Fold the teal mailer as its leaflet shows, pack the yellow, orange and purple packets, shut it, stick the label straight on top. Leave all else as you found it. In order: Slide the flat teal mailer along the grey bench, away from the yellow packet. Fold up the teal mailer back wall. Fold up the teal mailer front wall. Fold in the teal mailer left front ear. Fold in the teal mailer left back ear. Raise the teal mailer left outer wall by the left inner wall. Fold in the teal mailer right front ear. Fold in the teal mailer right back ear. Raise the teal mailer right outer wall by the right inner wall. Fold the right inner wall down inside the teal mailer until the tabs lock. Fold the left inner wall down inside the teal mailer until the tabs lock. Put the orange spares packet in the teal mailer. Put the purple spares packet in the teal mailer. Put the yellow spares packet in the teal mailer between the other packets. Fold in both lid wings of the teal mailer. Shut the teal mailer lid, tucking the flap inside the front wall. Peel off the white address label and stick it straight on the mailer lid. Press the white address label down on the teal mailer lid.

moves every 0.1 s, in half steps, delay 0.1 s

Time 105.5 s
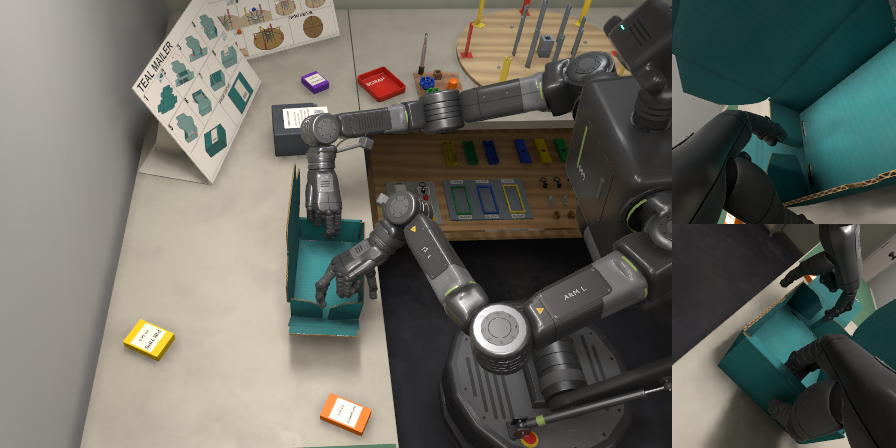C548 R501781496495599489515489402006t517537623i520559625m509557624r490543556l478542551e566744554 L510777447497595468597510520091t515506624i523401626m507399625r490460566l478461559e571733395

R502506497511508502500t503533482i500480491
R502512497519514503500
R503518495524518503500 Lm500500501
R505522496523516501500
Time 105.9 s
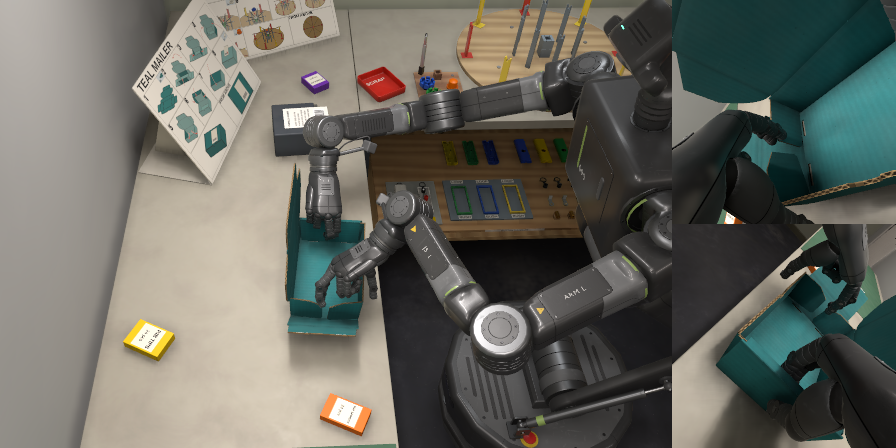C548 R500782495493600499507499400006t518536623i526558625m510556624r490543556l478542551e566744554 L510777447497595468597510520092t515506624i523401626m507398625r490460566l478461559e571733395

R506524499517510499500t501535482i494483492m495486492 Lm499502500
Rt501528488i495488495m496489494
Rt501510497i499496499m500497499
Rt502500500i502501501m504501501
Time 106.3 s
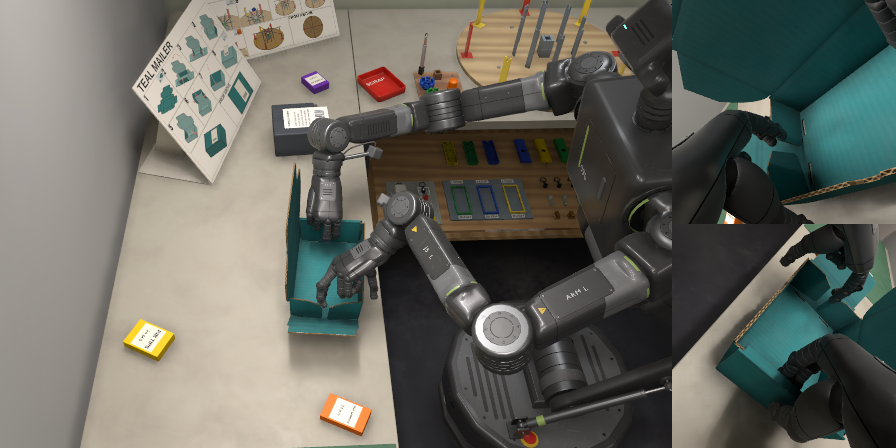C548 R501782495492600506503506400007t516535624i524557624m507556623r490543556l478542551e566743554 L511777447497595468597510520091t515506624i523401626m506400625r490460566l478461559e571733395

R502522504503500499500t502499500i502502501m502502501
Rt501499499i502502500m501503500
R504510505t500499500i501502500m501503500
Rt500496500i501506500m501507500r500499502l500499501
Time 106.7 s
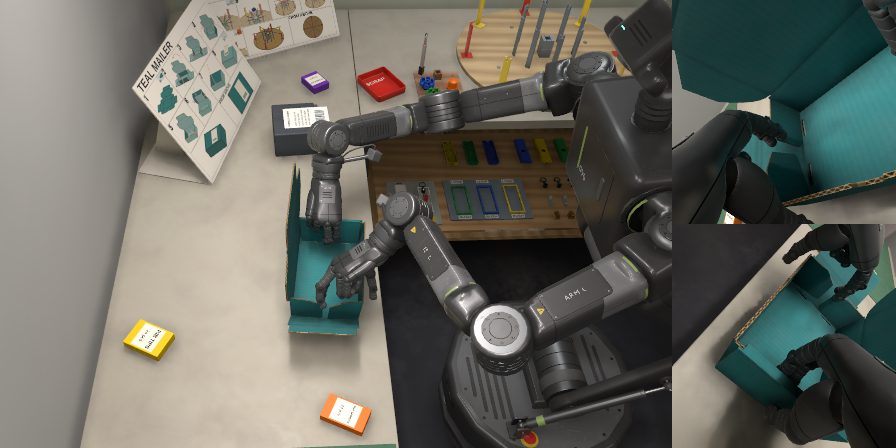C548 R500784495492599507503507400014t517531624i527560625m510559624r490544554l478542551e566744554 L510777446497595468597510520091t515506624i523401626m506400625r490460566l478461559e571733395

Rt499492500i500510500m501511501r500498505l500500503
Rt498492500i499511500m498510501r500497510l500499504
Rt498496500i497509500m497505501l502497504
R504508505i497505500m497501501r500498514l501498505
